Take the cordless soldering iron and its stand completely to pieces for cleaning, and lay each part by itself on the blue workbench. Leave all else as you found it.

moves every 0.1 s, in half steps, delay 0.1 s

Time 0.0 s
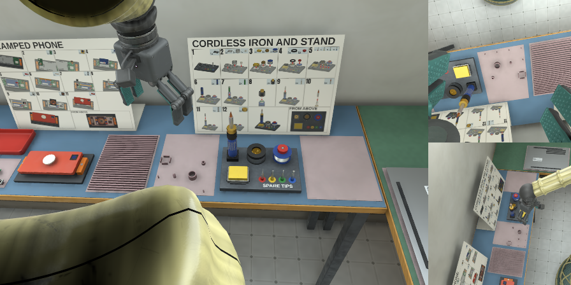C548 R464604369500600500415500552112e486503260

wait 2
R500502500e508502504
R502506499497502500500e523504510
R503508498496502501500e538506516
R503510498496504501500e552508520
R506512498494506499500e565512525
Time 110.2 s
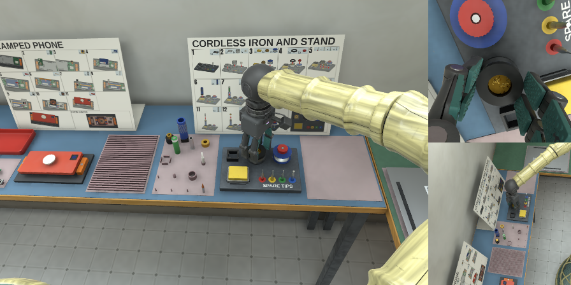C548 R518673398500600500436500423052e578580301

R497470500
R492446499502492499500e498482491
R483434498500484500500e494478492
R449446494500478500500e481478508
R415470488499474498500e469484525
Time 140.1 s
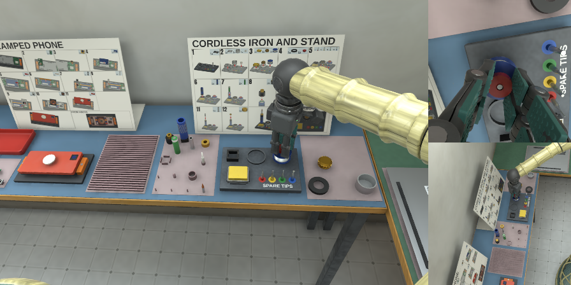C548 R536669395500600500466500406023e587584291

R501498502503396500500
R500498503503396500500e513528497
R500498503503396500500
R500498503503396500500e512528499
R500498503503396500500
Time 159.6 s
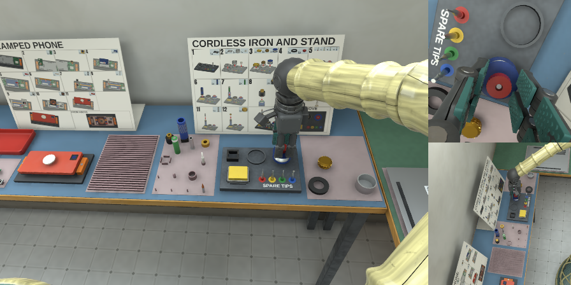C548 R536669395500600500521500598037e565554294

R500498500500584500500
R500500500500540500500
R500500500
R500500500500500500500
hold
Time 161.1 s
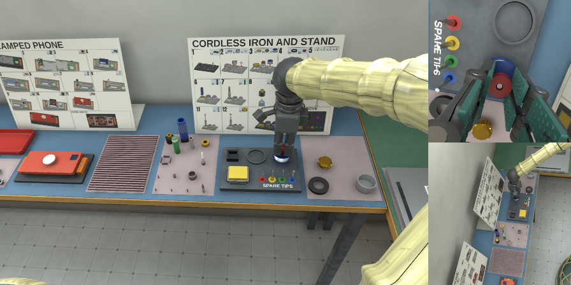C548 R536668395500600500498500600023e570559293

R498500501501390502500e542548492
R498500501501392502500e539546492
R498500501501392502500
R498500501501390502500e531542494
R498500501501390502500
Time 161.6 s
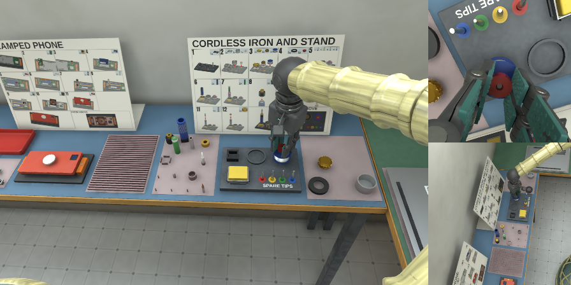C548 R536668395501600499414501552023e579570292

R498500501501392502500e528540493
R498498501502392503500e528542493
R498498501502392503500e526540495
R498498501501392502500
R498498501501392502500e520536497
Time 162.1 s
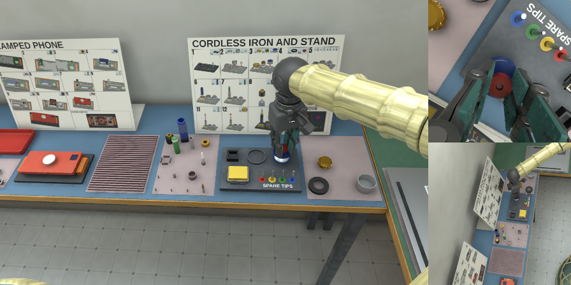C548 R536668395501600500411501455023e584579291

R498498501501392502500
R498498501501392502500e516534498
R498498501501392502500
R498498501501394502500e513530497
R497498500501396502500
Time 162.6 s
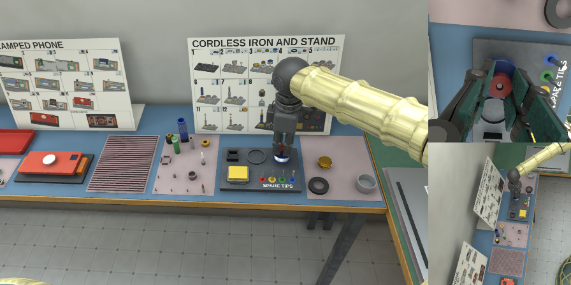C548 R536668395501600500489500401023e588588291

R497498500501398502500e512528499
R497498500501398502500
R498498501501396502500e510528500
R498498501500396500500
R497498500501398502500e508526501
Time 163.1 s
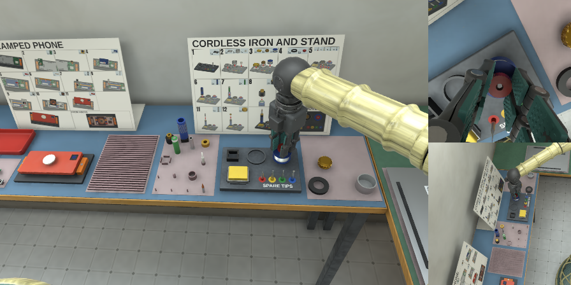C548 R536668395501600500575500434023e590594291

R497498500501398502500
R497498500501398502500e507522499
R497498500501404502500
R497498500501440502500e504514499
R497498500501478502500
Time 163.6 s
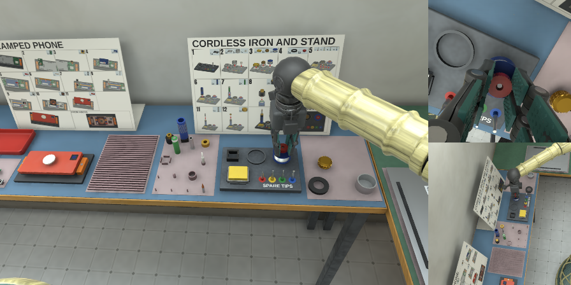C548 R536668395501600500598499518023e592598291

hold
hold
R497498500500500500515
R497498500500500500514
hold
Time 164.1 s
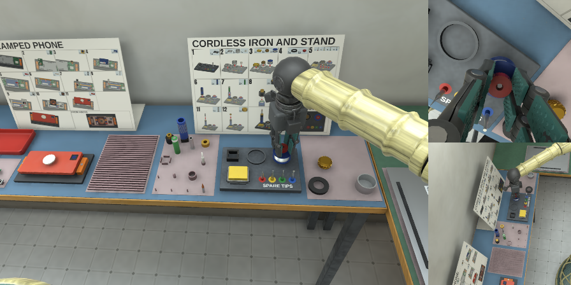C548 R535668395501600500598499522035e592598291

hold
R500502500501508502500
R500500500500542500500e500496497
R500498500498580501500
R500498500498598501500e496482498
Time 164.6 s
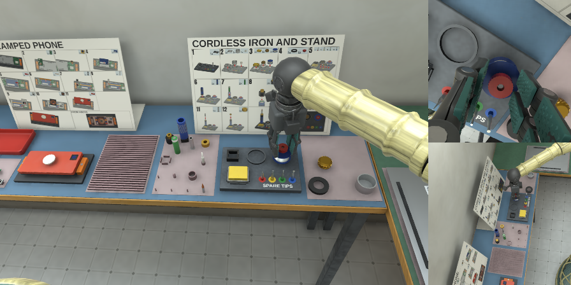C548 R536668395500600500600500501037e592597291

R500500500500602500500e494480499
R498500501499602498500e494482499
R498500501499602498500
R500498500500602500500e493478501
R499498498500602500500
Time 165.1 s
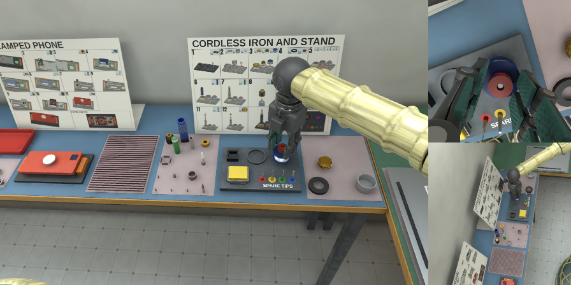C548 R536668396501600500559500419037e590591291

R499500498498604501500e493482501
R500500500498606501500
R500498500500608500500e490476500
R500498500499608498500
R498498501500608500500e487472503
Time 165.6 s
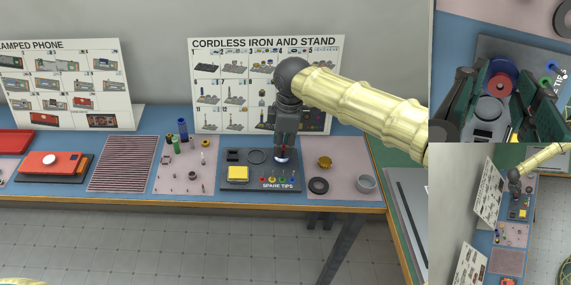C548 R536668395500600500465500406037e587585291

R498500501500608500500
R502500499500608500500e486472501
R499498498498606501500
R500498500498606501500e483470501
R498498501500608500500e481468502
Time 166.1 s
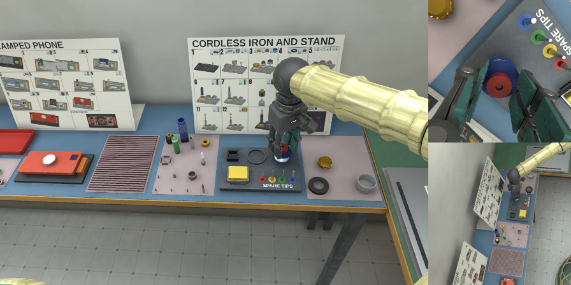C548 R536668395500600500402500478037e583576291

R500500500499608498500
R500500500498608501500e477464503
R500498500500608500500e477466503
R499500498499606498500
R497498500500606500500e469460506
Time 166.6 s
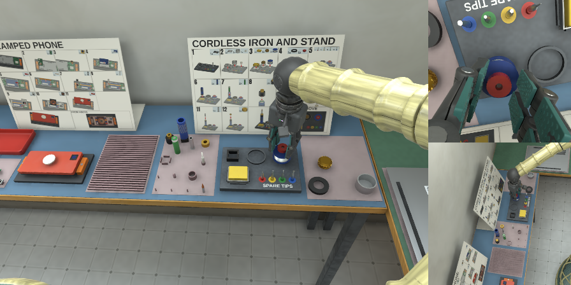C548 R536668395500600500429500571037e576566292

R498498501500608500500
R502500499498608501500e467462506
R500498500500608500500
R500498500500608500500e458458508
R498498501500606500500
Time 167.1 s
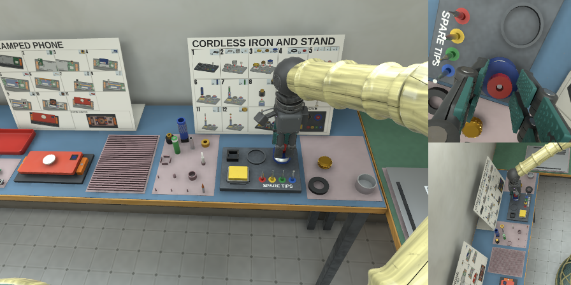C548 R536668395500600500522500598037e566555294

R500500500500580500500e465470507
R500500500500536500500
R500498500500508500500
hold
R498500501500500500463
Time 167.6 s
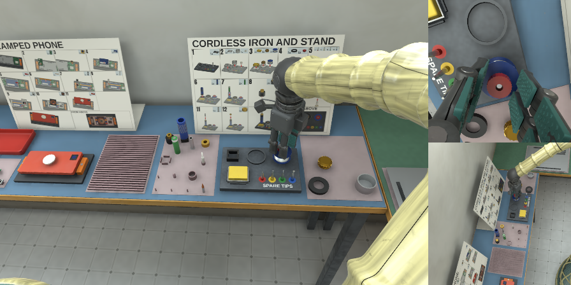C548 R536668396500600500563500578037e561551295

hold
hold
R500500500
R500500500499498498500
R500500500500472500500
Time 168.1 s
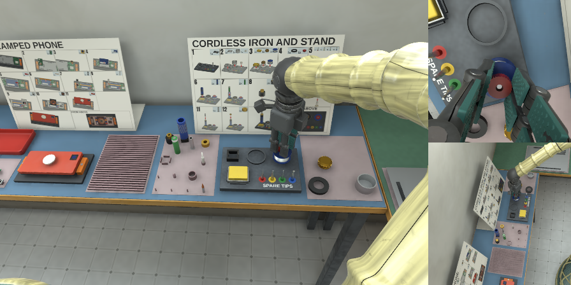C548 R535668396500600500563500578025e561551295

R500500500500430500500e535530493
R500500500500400500500
R500500500501392502500e550546489
R500500500501392502500e548548490
R500500500501392502500e544548491
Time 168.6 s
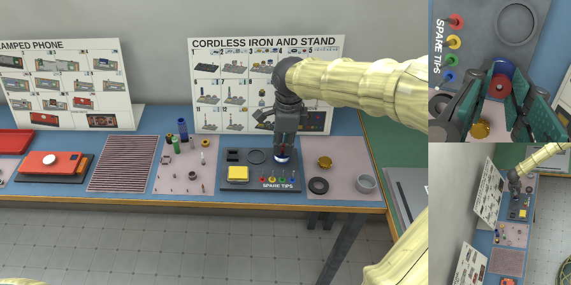C548 R535668395500600500494500600025e571561293

R501500502501392502500e539546492
R500500503501392502500e535544493
R500498503503392500500e531540494
R500498503503392500500e529540495
R500498503501392502500
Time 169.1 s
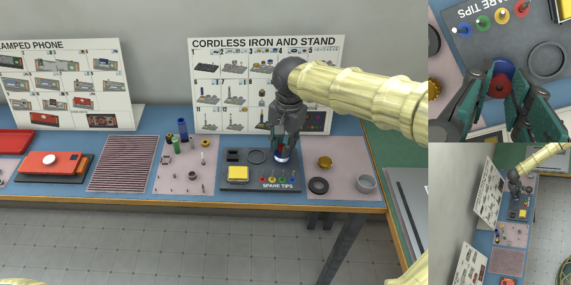C548 R536668395501600499413501549025e580572292

R500498503501392502500e525538496
R498498501501392502500
R497498502502392503500e522538495
R497498502502392503500
R497498502501392502500e519536498
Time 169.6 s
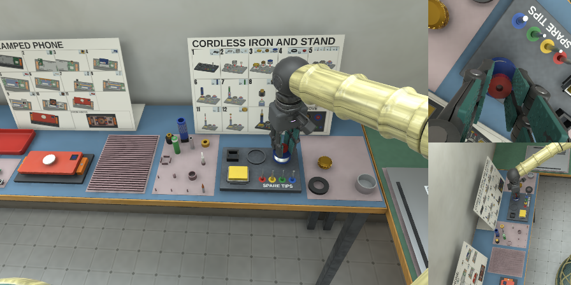C548 R536668395501600500412500453025e585580291

R497498502501392502500
R496498501501392502500e516534498
R496498501501392502500
R496498501500392503500e511530501
R496498501500394503500
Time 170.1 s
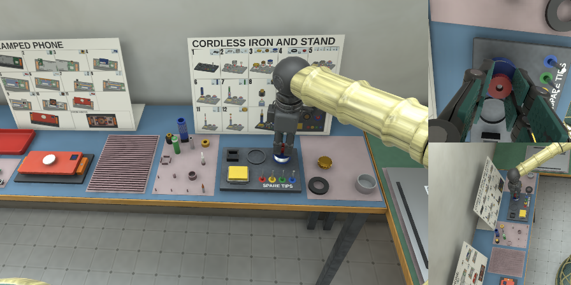C548 R536668395501600500492500400025e589588291

R496498501501396502500e512528499
R496498498501396502500
R496498498501396502500e508526501
R496498498501398502500
R496498498501398502500e507526502
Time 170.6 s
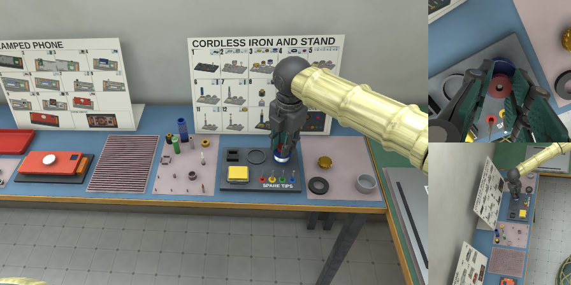C548 R536668396501600500578500437025e591594291

R496498498501398502500
R496498498501398502500e507524499
R499498498500410500500
R499498498500448500500
R499494498
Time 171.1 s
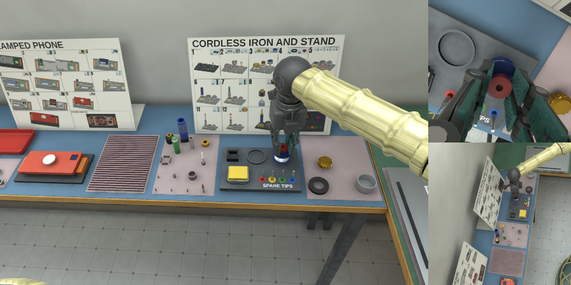C548 R536668396500600500598500519025e592599290

R499494498500498500500
hold
hold
R499484498
R503472500497504500500e499492498
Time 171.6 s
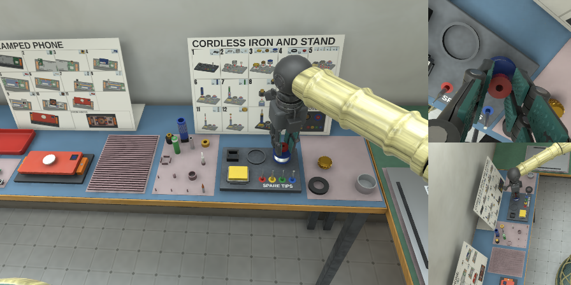C548 R536667396500600501598500522025e592598290

R522466508497532500500e499488496
R545476518499566498500e499488496
R563496525500584500500e501492494
R569516527500588500500e502498496
R572526527500588500500e502502499
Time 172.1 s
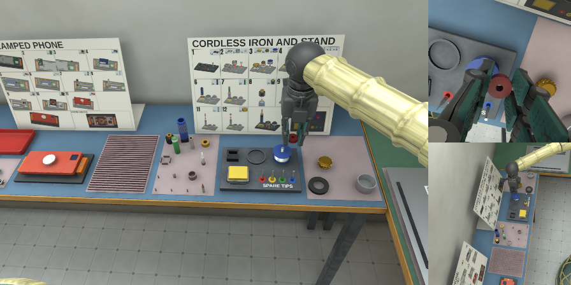C548 R546662399500600500596500473025e592596289

R572528527499588498500e501506502
R571528526500590497500e501508502
R571528526500590497500e499508506
R569532527502588499500e498508507
R565536525500588500500e496510511
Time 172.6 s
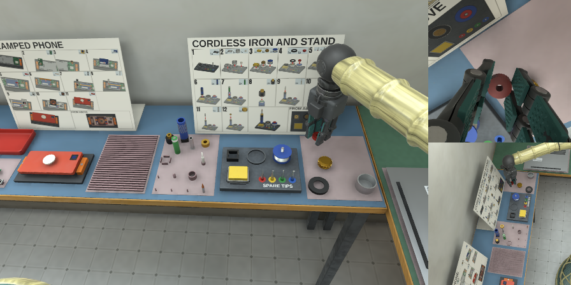C548 R566670406500600499545500411025e592598291

R552544520499582498500e496514511
R537548514500572497500e497516512
R519540508500544497500e499514506
R507526502
R500512500
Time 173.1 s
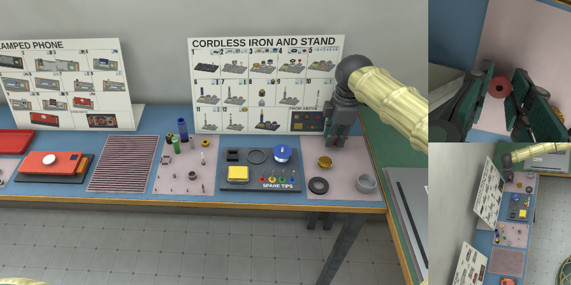C548 R577681410500600499487499401025e591602293

hold
hold
R499500498500500500515
R499500498500500500512
hold
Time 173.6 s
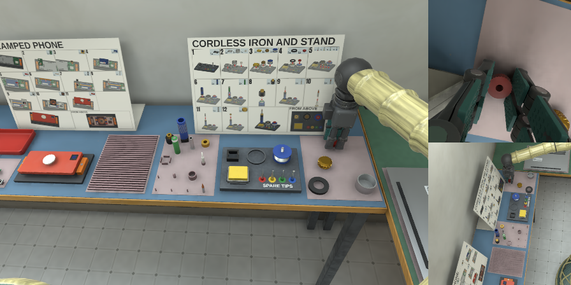C548 R576682410500600500488500401035e591602293

hold
hold
hold
R496476501500506500500
R488452497500514500500
R462442487500528500500e497464487
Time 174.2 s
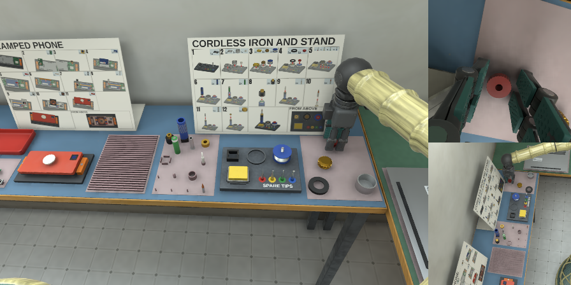C548 R576679410500600500484500401037e591599293

R437448475500542500500e499464483
R422458472500548500500e496460485
R414466468498548501500e491458492
R411470468498548501500e488458494
R413470467498548501500e486460496
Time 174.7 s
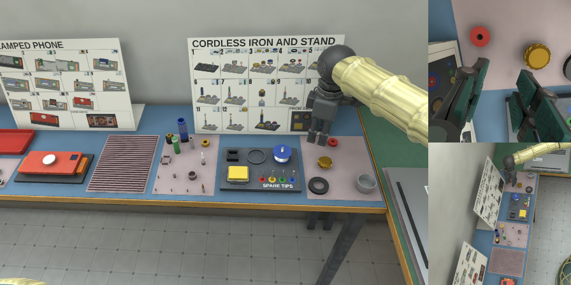C548 R558667403500600500448500415037e589588289

R413474467498548501500e486462498
R415482470498546501500e484466502
R431500478498540501500e487478506
R454518483498530501500
R478516492498516501500
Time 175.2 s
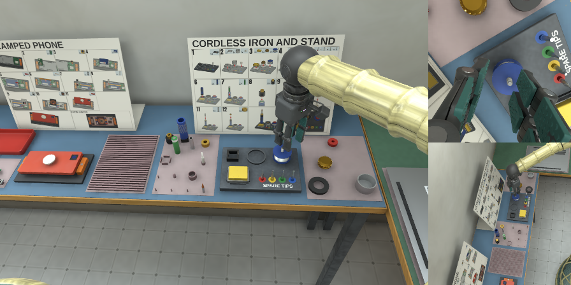C548 R537663396501600500418501442037e586581290

hold
hold
hold
R500500500500500500527
hold
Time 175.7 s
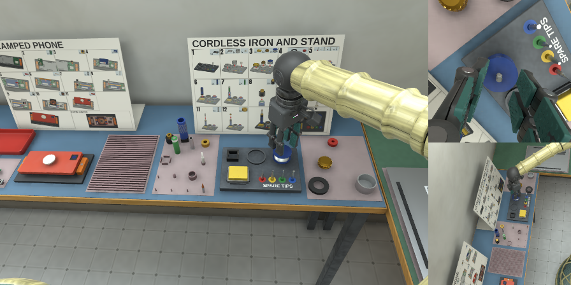C548 R536665396500600500416500446037e585580290

hold
hold
R500504500
R500522500
R498540501
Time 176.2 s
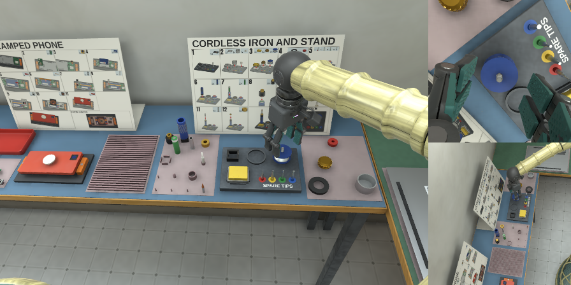C548 R536666396500600500416500446064e585581291

R498546501
R497538500e505522506
R499522498
hold
hold
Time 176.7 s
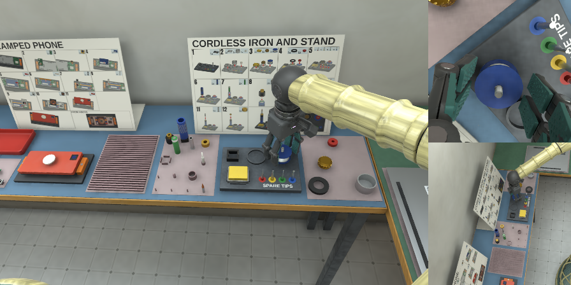C548 R535675396500600500416500446064e586585292

hold
R500500500500500500460
R500500500500500500460
R500500500500500500460
R500500500500500500490
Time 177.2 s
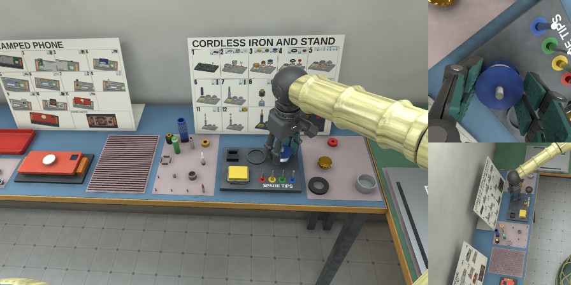C548 R535675396500600500416500446048e586585292

R500500500500500500490
R500500500500500500490
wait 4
R500484500
R500464500
R498444501
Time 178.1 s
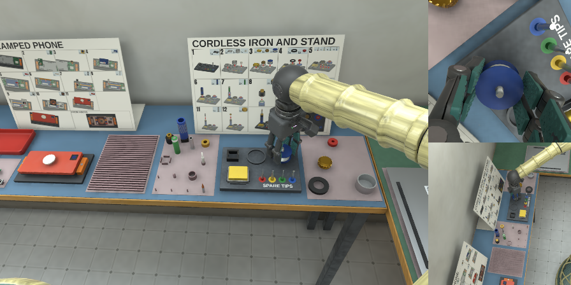C548 R536672396500600500416500446048e586583292

R503434500e497476487
R523436507500494500500e503484485
R550444514500488500500e508492484
R579474522500484500500e513510487
R595506527500484500500e517528492
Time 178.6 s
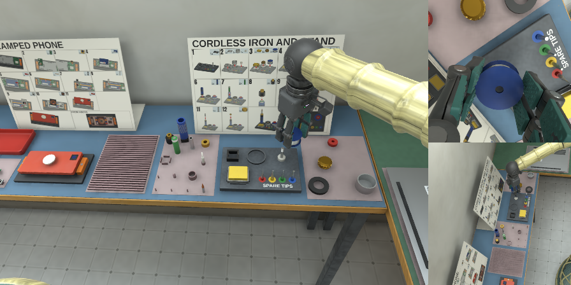C548 R545658398500600500420500440048e587580288

R605526530500484500500e518536496
R606534528502482499500e517538499
R602536526503482498500e515538503
R601538528502484499500e511540507
R602540529502484499500e507540512
